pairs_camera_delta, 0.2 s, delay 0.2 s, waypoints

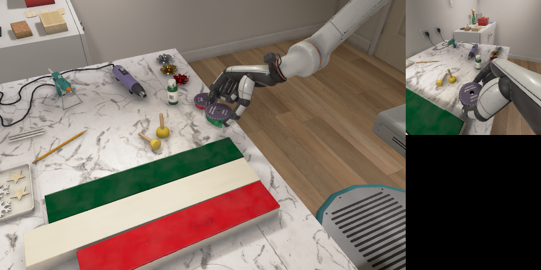R 47 -68 1012, -52 81 26, -55 -55 62, 45, tips 21 20 176, 21 111 178, 9 62 97, -14 58 87, -31 57 78. Camera 702, 0 -75 -66

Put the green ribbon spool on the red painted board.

position x=-1 y=+2 z=-4 rotation rx=+0.0 ry=+0.4 rz=+0.0 grip=-15 thumb thumb_x=+0 thumb_y=+3 thumb_z=+0 index index_x=+0 index_y=-4 index_z=+0 middle middle_x=+0 middle_y=+0 middle_z=+0 ring ring_x=+0 ring_y=+0 ring_z=+0 little little_x=+1 little_y=+0 little_z=+0
